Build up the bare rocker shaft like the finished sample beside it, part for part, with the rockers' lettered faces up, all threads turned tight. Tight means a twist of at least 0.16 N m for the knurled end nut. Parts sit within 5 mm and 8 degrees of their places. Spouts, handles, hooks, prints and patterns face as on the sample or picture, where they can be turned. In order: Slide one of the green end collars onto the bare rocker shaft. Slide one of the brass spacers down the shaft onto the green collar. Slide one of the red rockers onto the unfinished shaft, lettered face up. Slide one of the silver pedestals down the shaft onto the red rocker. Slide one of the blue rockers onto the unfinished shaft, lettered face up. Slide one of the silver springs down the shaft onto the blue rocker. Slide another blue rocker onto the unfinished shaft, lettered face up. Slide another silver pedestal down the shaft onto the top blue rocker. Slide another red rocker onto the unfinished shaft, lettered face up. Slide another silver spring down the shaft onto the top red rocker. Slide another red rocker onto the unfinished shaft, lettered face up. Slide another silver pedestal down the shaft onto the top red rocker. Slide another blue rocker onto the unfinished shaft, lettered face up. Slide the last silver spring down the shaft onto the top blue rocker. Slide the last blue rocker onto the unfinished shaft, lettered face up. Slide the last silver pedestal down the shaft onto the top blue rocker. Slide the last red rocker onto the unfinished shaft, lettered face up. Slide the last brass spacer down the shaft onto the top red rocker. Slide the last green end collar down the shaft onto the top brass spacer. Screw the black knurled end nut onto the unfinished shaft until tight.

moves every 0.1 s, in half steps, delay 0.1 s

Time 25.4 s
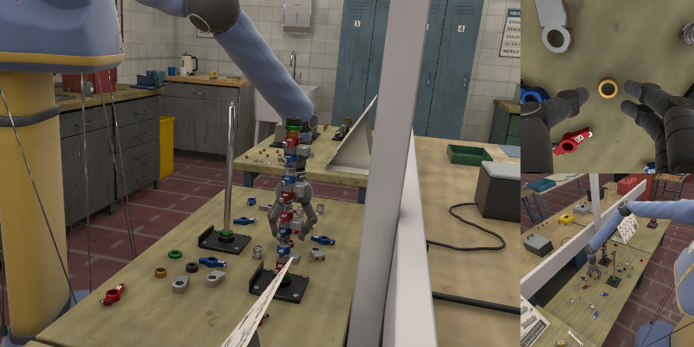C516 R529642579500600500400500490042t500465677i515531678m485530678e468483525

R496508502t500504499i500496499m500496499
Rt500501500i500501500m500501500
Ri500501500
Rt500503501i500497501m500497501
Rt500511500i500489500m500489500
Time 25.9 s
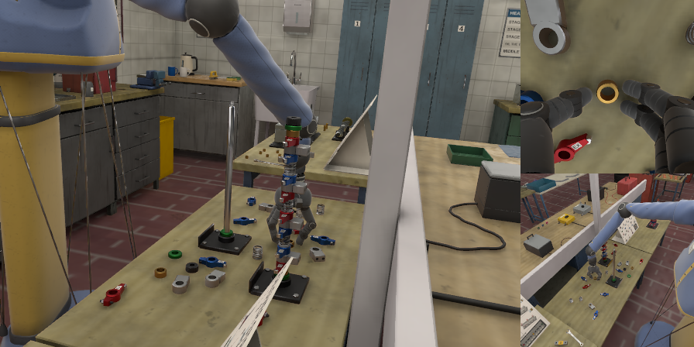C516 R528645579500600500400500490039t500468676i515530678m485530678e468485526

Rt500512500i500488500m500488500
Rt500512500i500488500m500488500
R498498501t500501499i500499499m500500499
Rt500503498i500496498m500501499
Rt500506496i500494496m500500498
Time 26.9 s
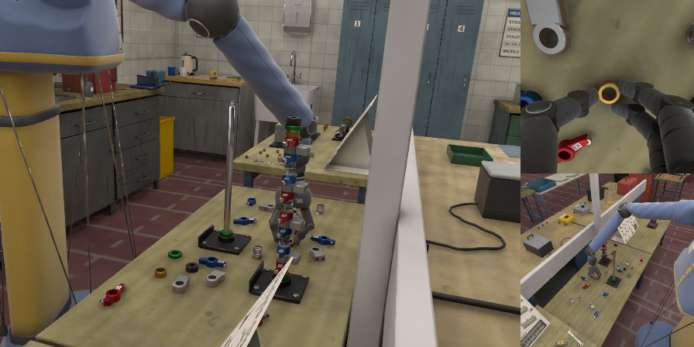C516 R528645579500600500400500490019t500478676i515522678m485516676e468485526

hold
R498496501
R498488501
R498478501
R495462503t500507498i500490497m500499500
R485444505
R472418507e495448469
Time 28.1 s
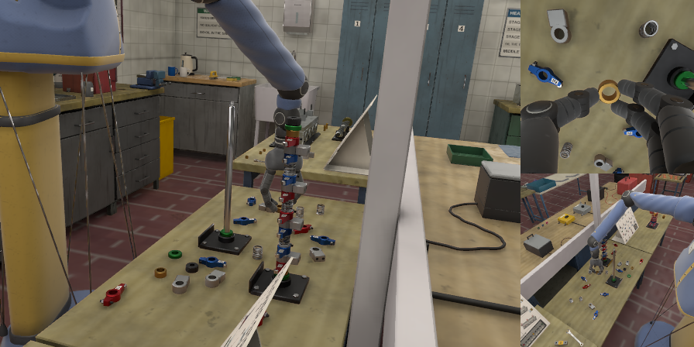C516 R519615582501600500400501490018t500479676i515523678m485516677e463466512

R445378533e488436477
R445378537e492434484
R444380540e490440485
R447380536e490442489
R446378530e486438487
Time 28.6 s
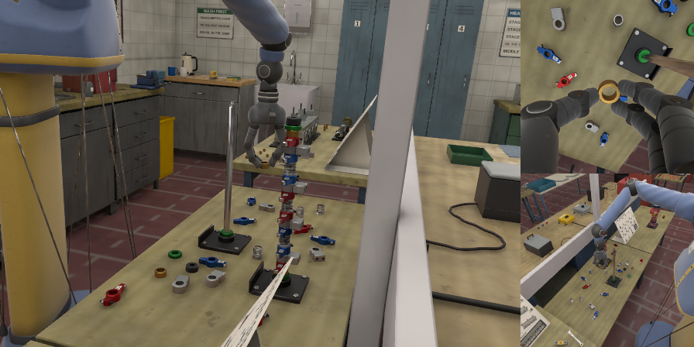C516 R506587589501600500401501490018t500479676i515523678m485516677e459448504

R447378520e481438480
R447376502e468436469
R448378486t500506498m500498499e459438463
R446386478e450442458
R449392474e448444459
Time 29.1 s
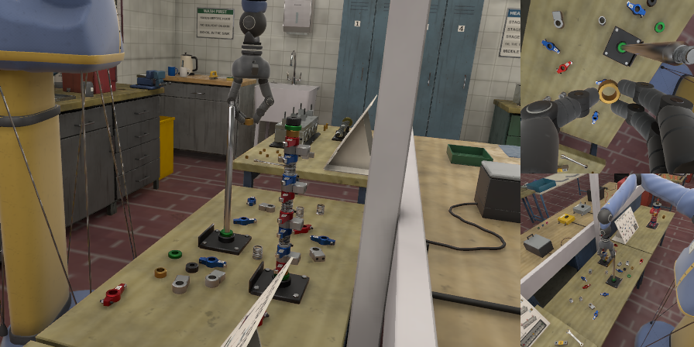C516 R491552592501600500401501490018t500478676i515523678m485516677e452431497

R454416481e456446471
R466440490e469446484
R481470498e484466495
R492488502
hold
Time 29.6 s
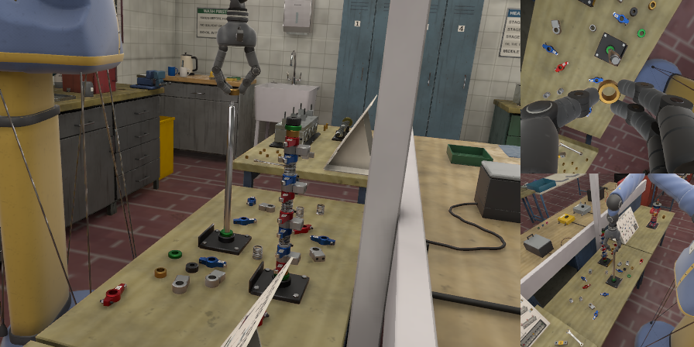C516 R481533587501600500401501490018t500478676i515523678m485516676e443417492

hold
R496498488e487488491
R496496475e475476486
R494496462e464486473
R494500458e462506465
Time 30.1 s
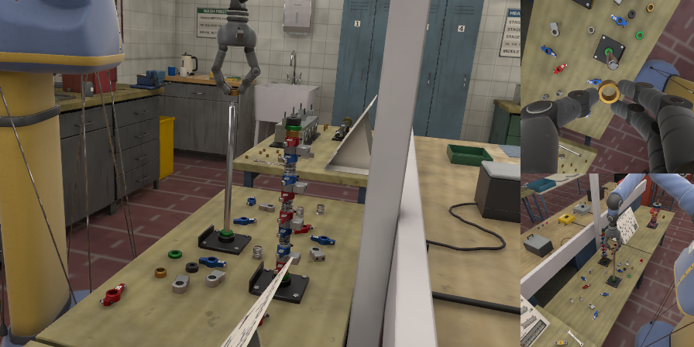C516 R481534584500600500400500490018t500478676i515523678m485516676e440414491

R496502466e469510471
R498504483
R498508496
R498512501
R497518504
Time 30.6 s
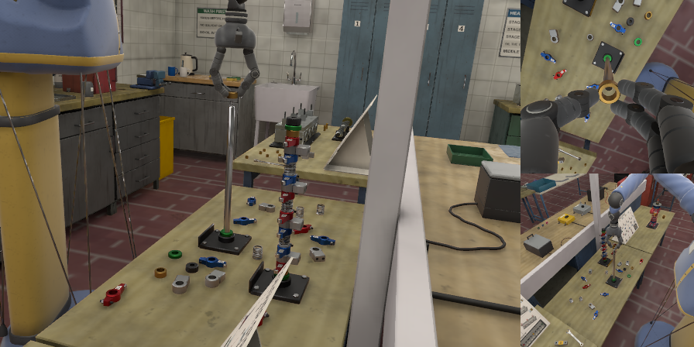C516 R480535577500600500400500490018t500478676i515523678m485516676e435415486

R496522502
R496524502
R496526502
R497532504
R499536503502500499500
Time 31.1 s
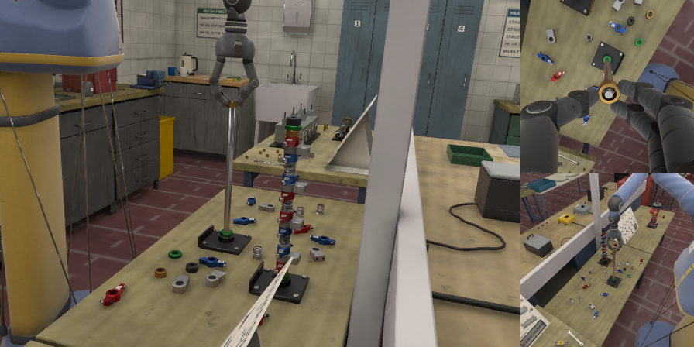C516 R480541576500600500400500490018t500478676i515523678m485516676e437419486

R498536501511500503500t500504499
R498532496522500509500t500505499e457554455
R499532494530500511500t500506498
R501534493536502513500t500507498i500490497
R502534495537500515500
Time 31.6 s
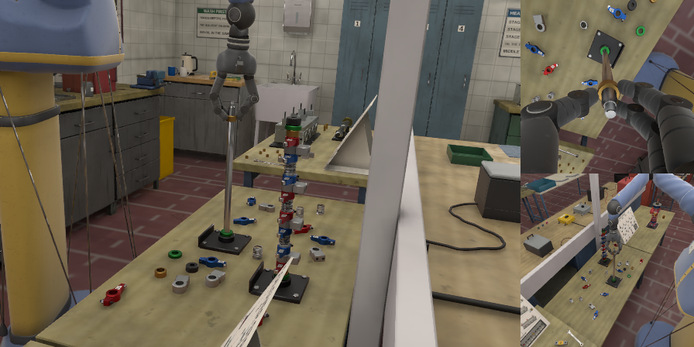C516 R480552576494599513401495490018t500478677i515522678m485515676e431429479

R502534495536500513500
R501536497530500511500
R499538498525500510500
R497546499516500505500
R498560501e506528504
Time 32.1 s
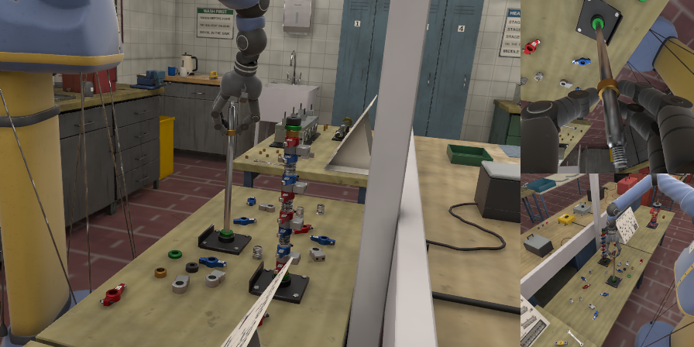C516 R481562575482590541402486487018t500478677i515522678m485515676e422441472

R497586504e522534511
R497608504e529548517
R498622501e533554521
R496626502e535558525
R496626502e537562528
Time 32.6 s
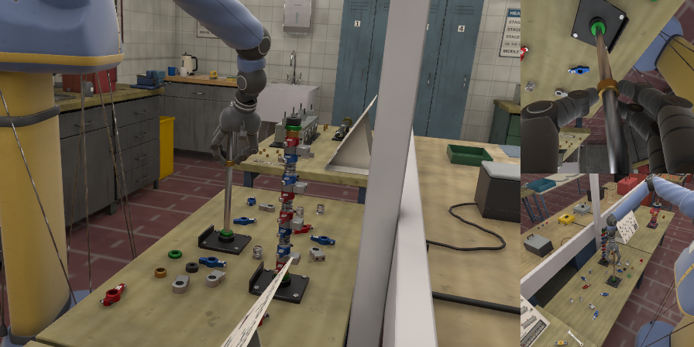C516 R481586575481588543402486486018t500478677i515522678m485515676e428451476

R496626502e536566531
R496626502
R496624502
R496604502
R496580502
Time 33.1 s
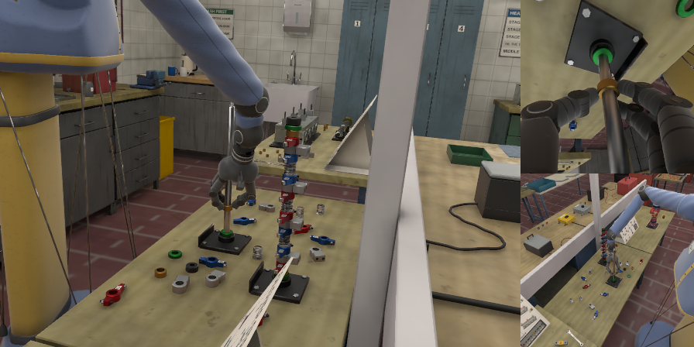C516 R481620575481588544402486486018t500478677i515522678m485515676e437468484

R496550502
R498524501t500505498i500493498e511514512
R498506501t500502499i500498499
Rt500499500i500501500m500501500
Rt500498500i500502500m500503500
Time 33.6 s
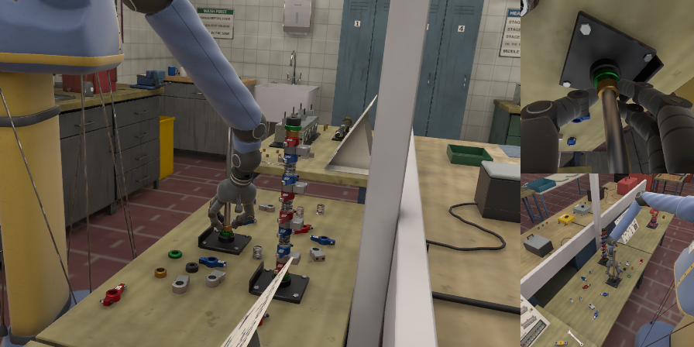C516 R481633575482588544402486487019t500477677i515522678m485515676e440476488

Rt500497500i500503500m500504500
Rt500496500i500504500m500505500
Rt500490500i500511500m500514502
Ri500508500m500514502
Rm500511501
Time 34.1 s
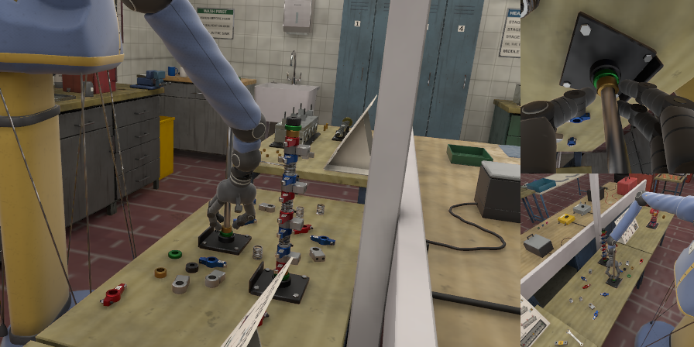C516 R481633575482588543402486487031t500471677i515528679m485522677e440475488

hold
Rm500503500
hold
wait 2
R499488480
R500480455500502500500e472498476
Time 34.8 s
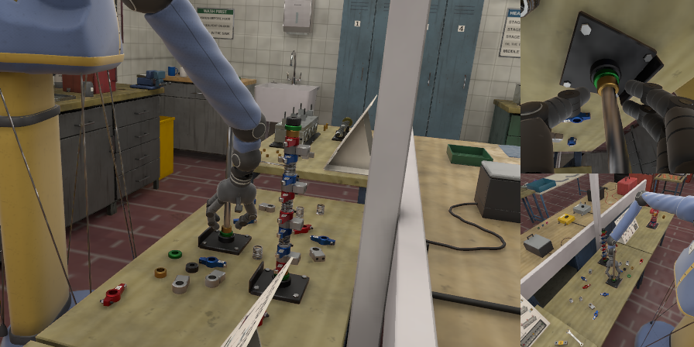C516 R481633575482588543402486487045t500465677i515533679m485533678e440475488

R497478423500510500500e441502454
R492486396498518501500
R492492378495526498500
R495496375489530497500t500501499i500499499
R498498377482534496500t500504499i500496499m500498500
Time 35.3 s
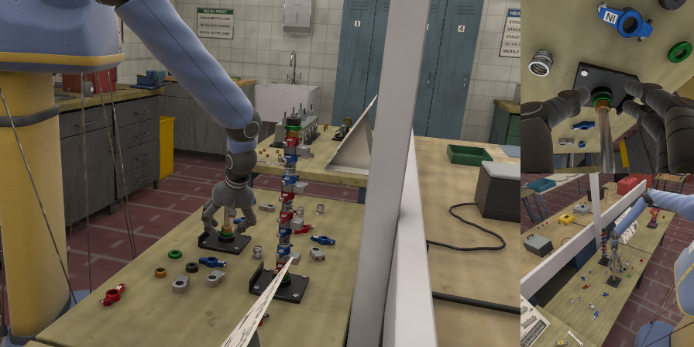C516 R481630553487589544401487499045t500465677i515533679m485533678e425473476

R505500378476534497500t500502500i500499500e451482469
R514500378472534498500t500503500i500498500e469482480
R526498384470530499500t500499500i500501500e487488491
R535498383469524500500e505494502
R547498384469516500500e527496513
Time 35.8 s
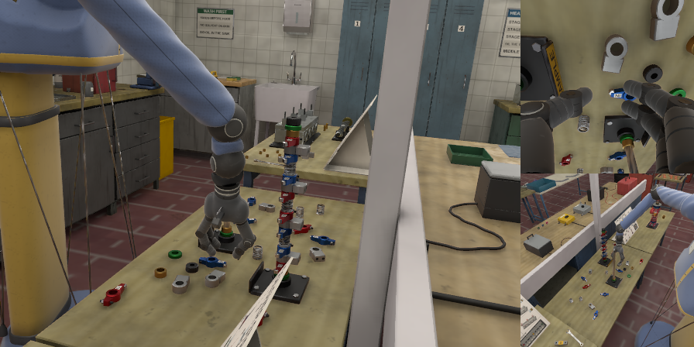C516 R483630523500596529404491528040t500468676i515531678m485531678e412469468

R554500390471508501500e542502521
R558498390472502503500e550504528
R554502394479500502500e549508529
R551504402485500501500
R541510421491498500500
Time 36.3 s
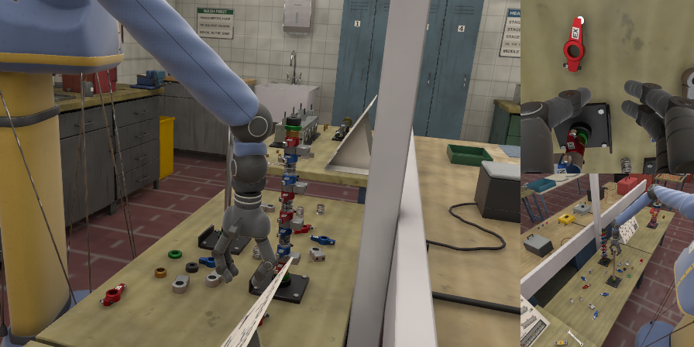C516 R497631489500600504408498539042t500467676i515532678m485531678e419468472

R529510447
R514506475
R504500494497500499500
hold
hold
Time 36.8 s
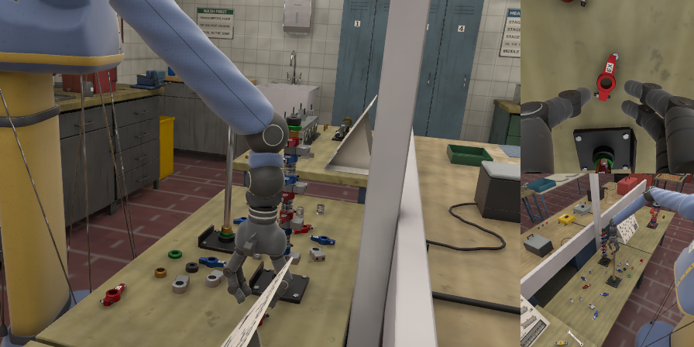C516 R504634476500600501408499539042t500467676i515532678m485531678e424470475

hold
hold
R501518502500504500500
R503536501500508500500
R502542504
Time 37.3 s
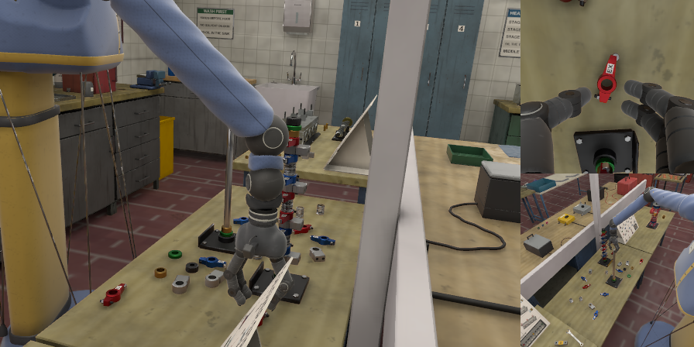C516 R504636476500600500408500540042t500467676i515532678m485531678e425471476

R501532502
R498522501
R496512502
R497504504
hold
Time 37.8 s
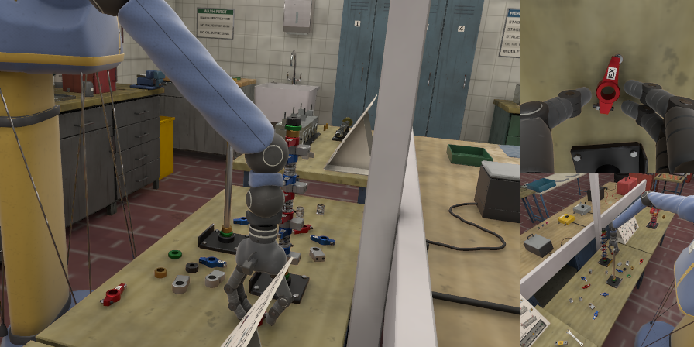C516 R505645476500600501409500542042t500467676i515532678m485531678e428478479

hold
Rt500504500i500496500m500497500
Rt500511500i500488500m500489500
Rt500511500
Rt500512500i500488500m500489500
Rt500502500i500499500m500501500
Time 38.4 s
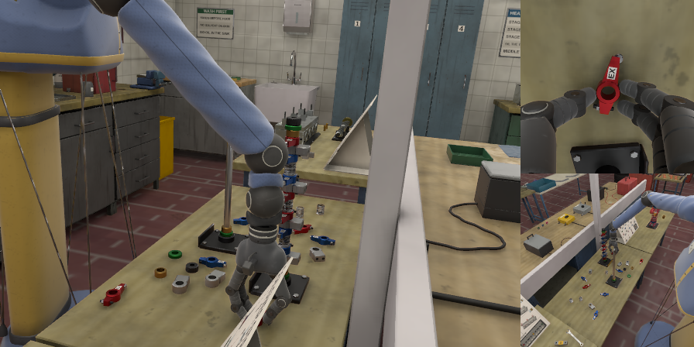C516 R505645476500600500409500542026t500475677i515524678m485523678e428478480

Rt500503498i500497498m500501499
Rt500506497i500493497m500499499
Rt500508496i500491496m500495498
Ri500492497
Rt500508497i500490497m500496499
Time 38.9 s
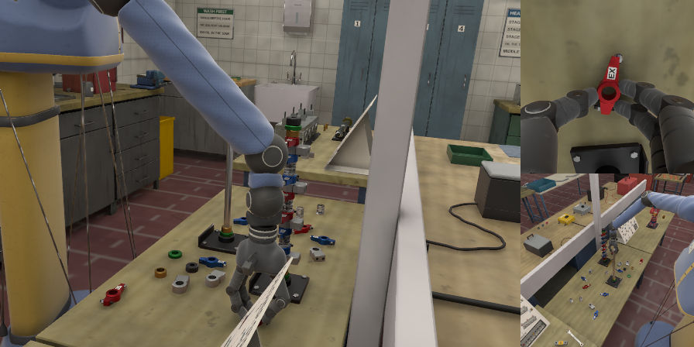C516 R505645476500600500409500542022t500477676i515524678m485521677e428478480

Rt500508498
hold
hold
hold
hold
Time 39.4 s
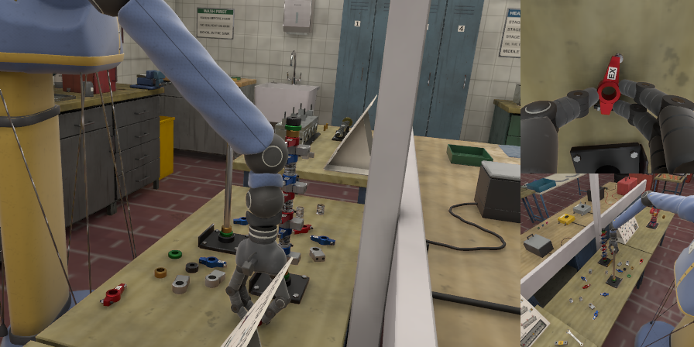C516 R505645476500600500409500542021t500478676i515524678m485519677e428478479

R498494501
R498492501
hold
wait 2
R497488504
R497478504
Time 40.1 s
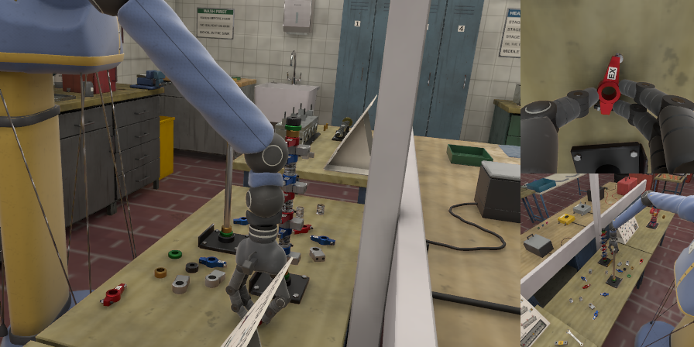C516 R505644476500600500409500542021t500478676i515524678m485519677e428478479

R494460510
R488442520
R475420540500502500500e473452473
R467404555
R462392566
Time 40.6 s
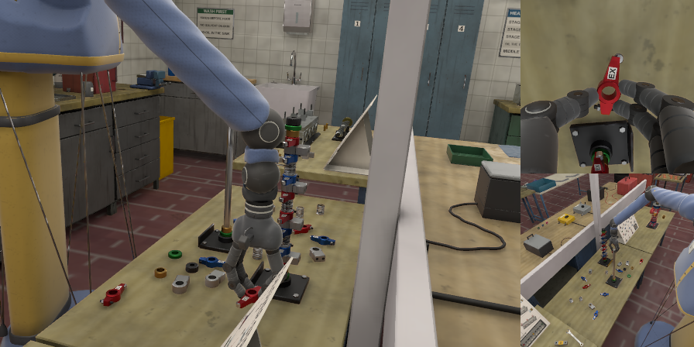C516 R501630481501600500410501543021t500478676i515524678m485519677e422469474

R463388573
R465386576
R466386578e468456481
R467388577e478460487
R469388581e481464489
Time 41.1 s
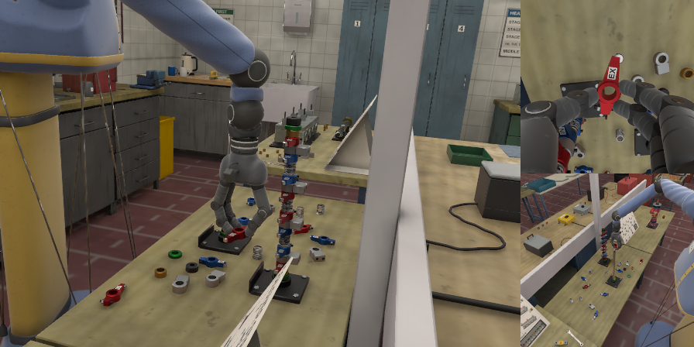C516 R493604498501600500410501543021t500478676i515524678m485519677e409455465

R471388580
R474390581
R477388583
R480388584499498503500
R485388589499494503500e520466508
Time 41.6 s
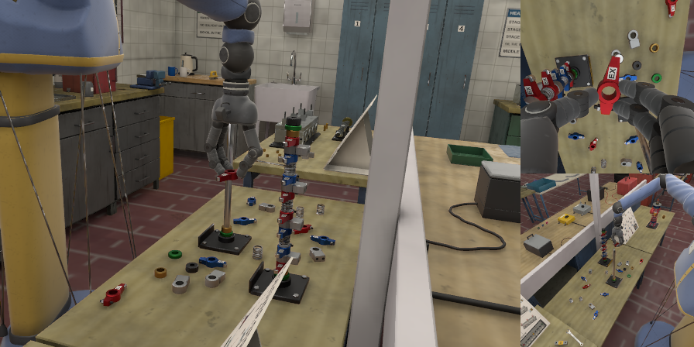C516 R485572521501600500410501543021t500478676i515524678m485519677e403447462

R485390590502492504500e531458516
R489390593502488504500
R493394596501486502500
R497400600499486503500
R498406606499486503500e568452542
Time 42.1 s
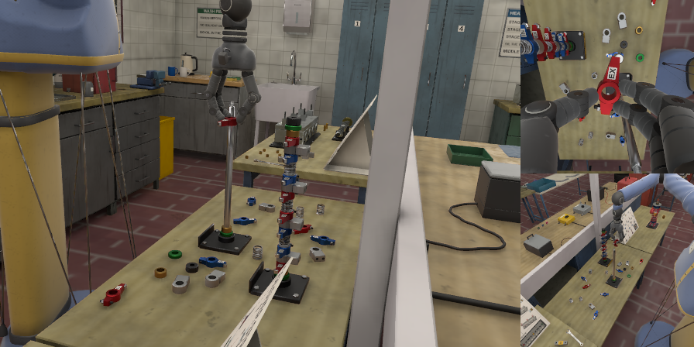C516 R482544544501600500406501534021t500478676i515524678m485519677e410437466

R503420615501486502500e575452551
R504436626501484502500e581448558
R497468627502486504500e587434574
R488496623501488502500e581420580
R484512600501492502500e563426571
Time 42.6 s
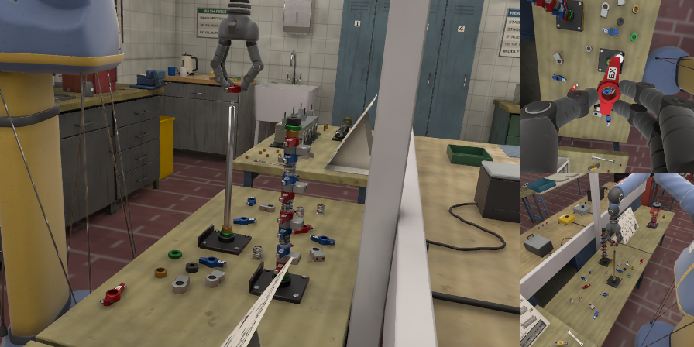C516 R482530575500600499402500521021t500478676i515524678m485519677e431422481

R484516569e541458549
R489508535503498501500e517488520
hold
R496498502
hold
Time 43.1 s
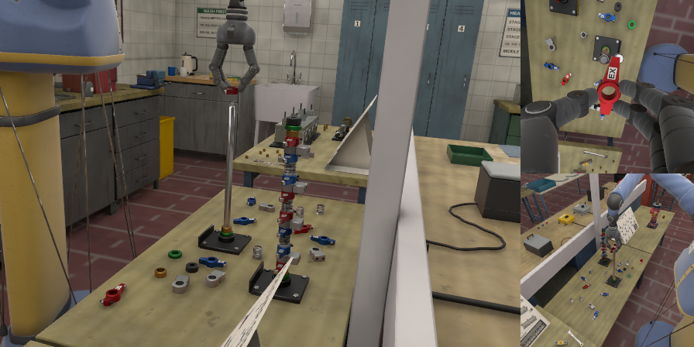C516 R480532587500600500402500518021t500478676i515524678m485519677e442410493

hold
hold
R499498507
R499498507
hold
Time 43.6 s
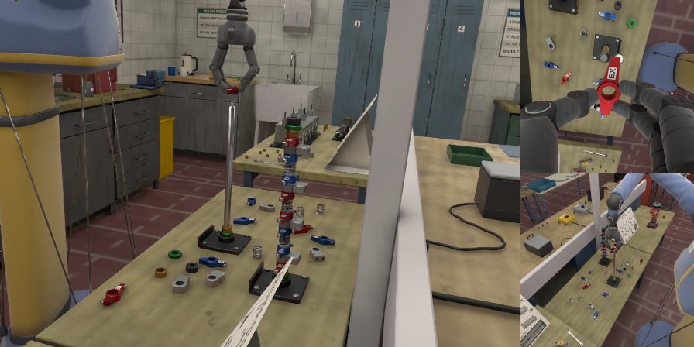C516 R480533588500600500402500518021t500478676i515524678m485519677e442411494

hold
R498498487
R497498472
R497498459499498498500
R499500453
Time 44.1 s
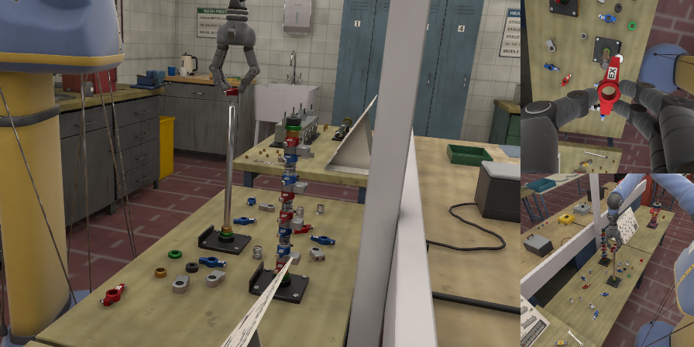C516 R480533584500600500402500518021t500478676i515524678m485519677e440412491

R500504464500498500500
R499506480e484506486
R497508495
R497510504
R497518504
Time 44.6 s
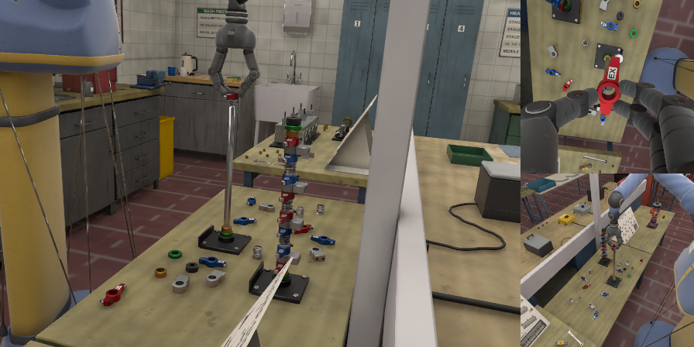C516 R481535577500600500401500517021t500478676i515524678m485519677e435413486

R496522502
R496524502
R498526501
R496534502
R496540502
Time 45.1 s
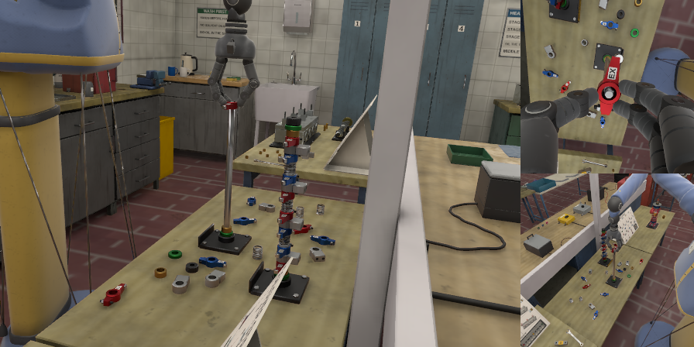C516 R481541577500600500401500517021t500478676i515524678m485519677e437417486

R498538501512500501500
R499534498523500502500e450546451
R496532493533500503500e427552436
R497532495538500503500e420556435
R499534494540500504500
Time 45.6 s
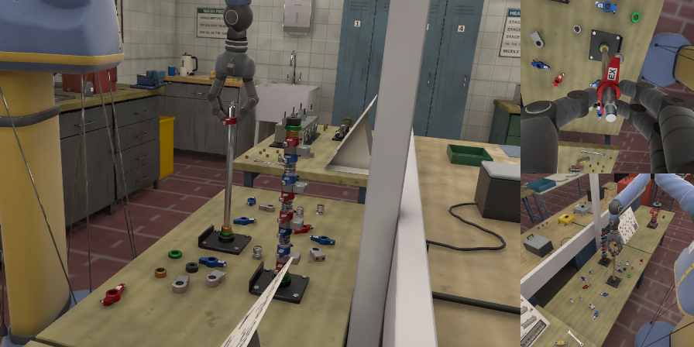C516 R481553576497598518401494516021t500478676i515523678m485518677e430427479

R497534495538500505500
R498534496536500504500
R499536498528500502500
R497544499516500501500
R496558502
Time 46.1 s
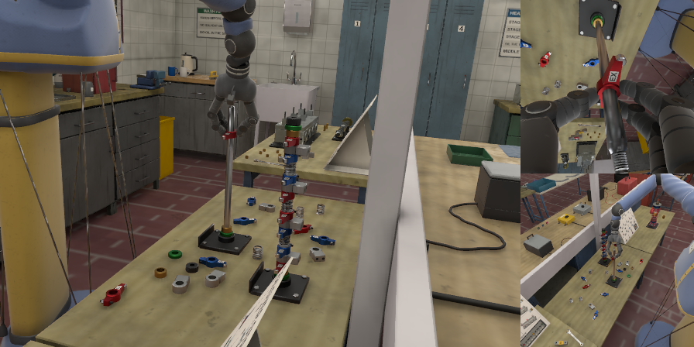C516 R481563575494589545402486513020t500478676i515524678m485516676e415440468

R497582504e522530507
R496602502e530538514
R498612501e536546518
R496620502e539552523
R496620502e534556523
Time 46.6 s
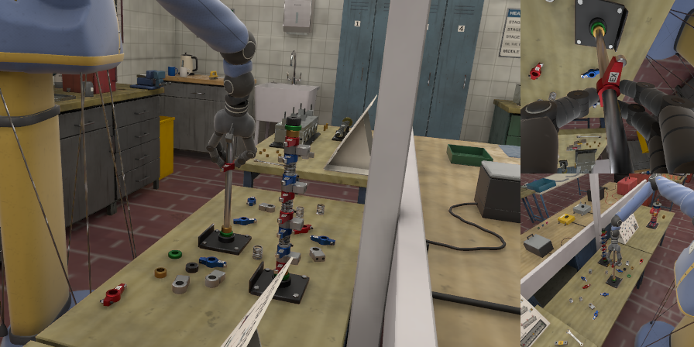C516 R481588575493588546402485512020t500478676i515524678m485516676e421449471

R496618502e536560527
R496620502e535564529
R496616502e531566529
R496598502e513574520
R496576502e502564513
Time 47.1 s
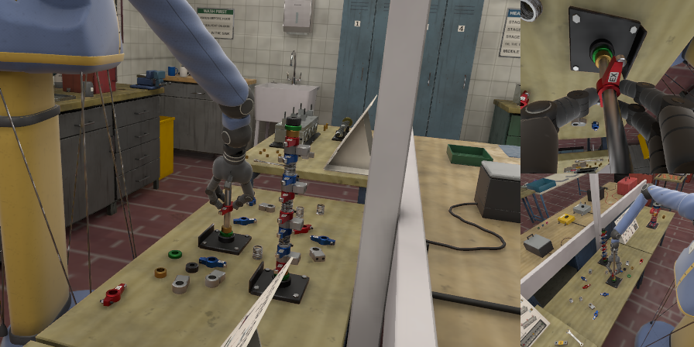C516 R481620575493588547402485512020t500478676i515524678m485516676e431465479

R496546500
R496522502499502498500
R496508502
hold
hold
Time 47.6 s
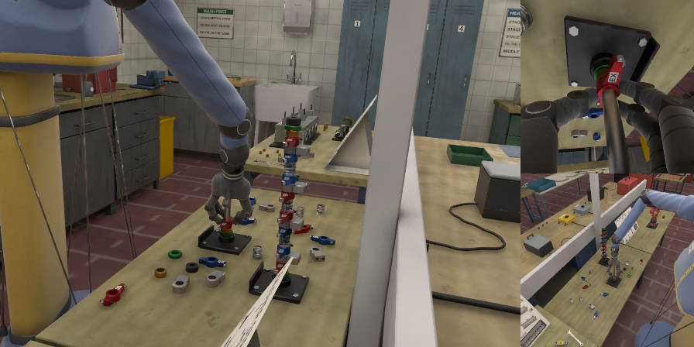C516 R481629575494588547402486513020t500478676i515523678m485516676e431474481

hold
R497496504
Rt500506498i500492498
Rt500502499i500497499
Rt500499500i500501500m500501500
Rt500498500i500502500m500502500
R499498503t500497500i500503500m500504500
Rt500496500i500504500m500505500
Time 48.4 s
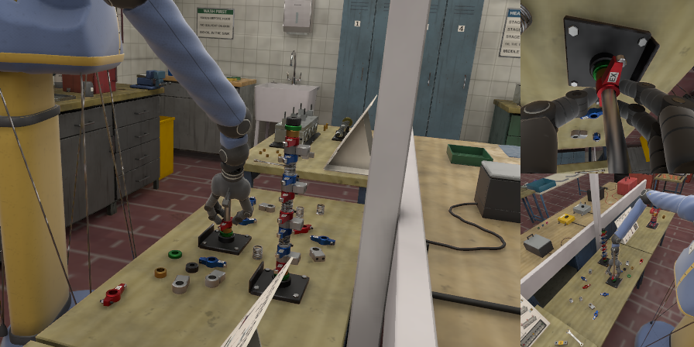C516 R481629576494588547402486513023t500475677i515525678m485517676e431474481

R499496503t500491500i500509500m500513501
R499496503t500492500i500507500m500513502
hold
Rm500505501
Rt500499500
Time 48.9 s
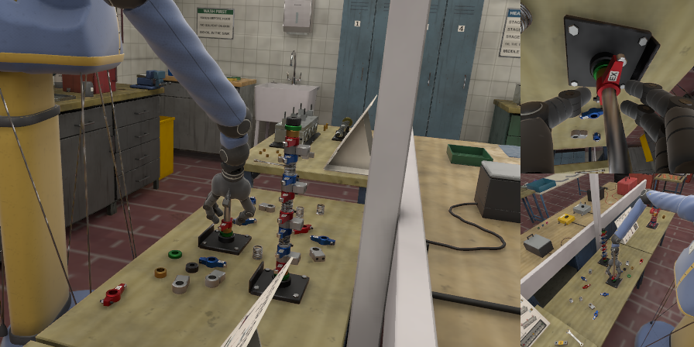C516 R481629576494588547402486513043t500466677i515533678m485531678e432474481

hold
Rm500501500
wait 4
R497498499
R496498497
hold
R498496501
hold
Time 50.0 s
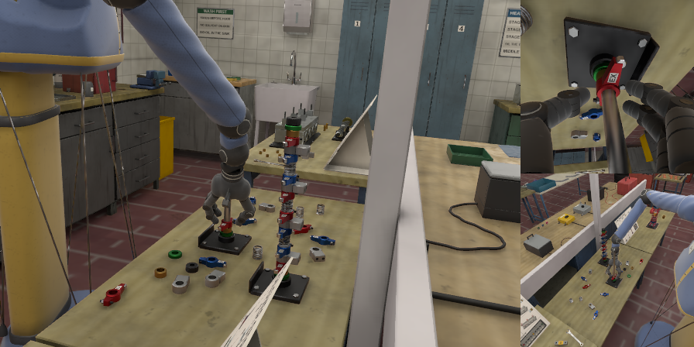C516 R481629575494588547402486513046t500465677i515534678m485533678e431474481

R498496501
R495486485498500501500
R492472466496500500500
R497462441493500499500
R511458425490500498500
R550462439486500498500e513466503
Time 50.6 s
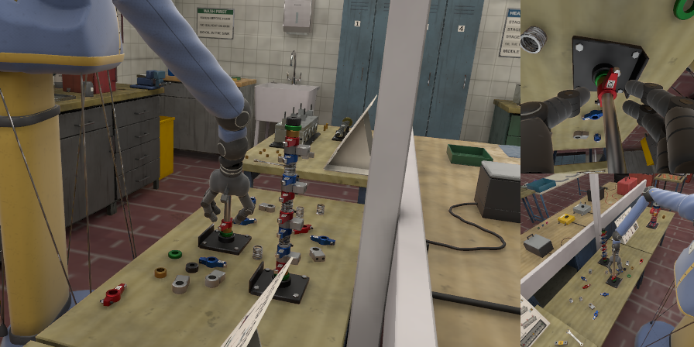C516 R480624566494590543402487514046t500465677i515534678m485533678e427470477

R594468472483498497500i500499499e556474534
R621478504481496498500t500501500i500499500m500499500e587488561
R626488519481496498500i500499500e600494577
R624498522483496497500e603500587
R621506521485494497500
